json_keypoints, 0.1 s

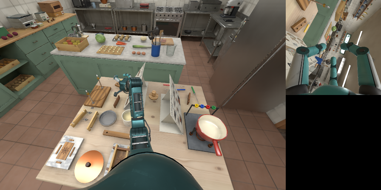R 664 254 1158, 78 60 -19, 25 -2 97, 46, tips 0 -31 153, 27 16 153, -27 15 153. Base. Head 9 49. Camera 108 11 1643, 65 10 -75, 15 -99 0
{"arm": {"points": [570.4, 182.6, 1181.4, 655.3, 255.1, 1126.6, 672.0, 253.8, 1190.1], "thumb": [0.0, -31.4, 152.5], "index": [27.1, 15.6, 152.5], "middle": [-26.6, 15.3, 152.6]}, "base": [0.0, 0.0, 0.000], "head": [0.150, 0.850]}

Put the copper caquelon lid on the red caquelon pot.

{"arm": {"points": [554.6, 199.8, 1171.8, 637.0, 274.4, 1115.8, 657.7, 269.3, 1178.3], "thumb": [0.0, -31.3, 152.5], "index": [26.4, 15.8, 152.8], "middle": [-27.1, 15.2, 152.7]}, "base": [0.1, 0.0, 0.000]}
